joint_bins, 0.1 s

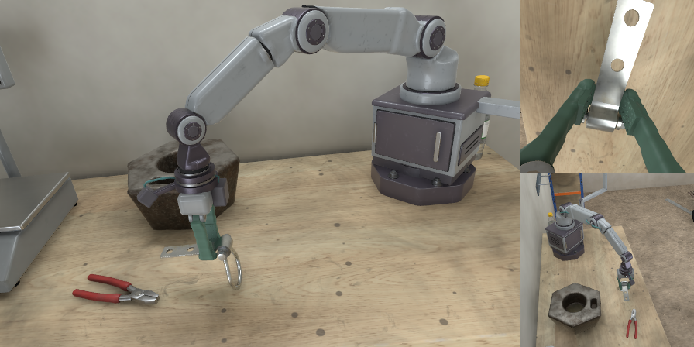R joints 14 74 46 1 59 37, 552 -133 94, 1 1 -100, -77 -63 -1, 28. Camera 844 329 509, -60 -64 -47, -69 72 -10

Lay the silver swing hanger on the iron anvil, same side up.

132 124 126 130 131 145 0
